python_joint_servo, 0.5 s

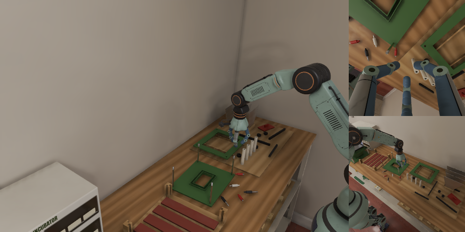R joints 15 34 88 -4 52 65, 534 -161 997, 0 -7 -100, 22 -97 7, 35, tips 0 -26 146, 22 13 147, -22 13 147. Torso joints 311. Base. Camera 68 1031 1739, 53 -73 -44, -80 -60 2
arm.servo_j([0.259, 0.598, 1.531, -0.063, 0.911, 1.129])
arm.gripper.move(0.035)
arm.move_thumb(0.000, -0.026, 0.146)
arm.move_index(0.022, 0.013, 0.147)
arm.move_middle(-0.022, 0.013, 0.147)
torso.move(0.311)
base.move(0.000, 0.000, 0.000)

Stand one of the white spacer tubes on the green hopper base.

arm.servo_j([0.383, 0.621, 1.603, -0.061, 0.745, 0.722])
arm.gripper.move(0.036)
arm.move_index(0.022, 0.013, 0.146)
arm.move_middle(-0.023, 0.013, 0.146)
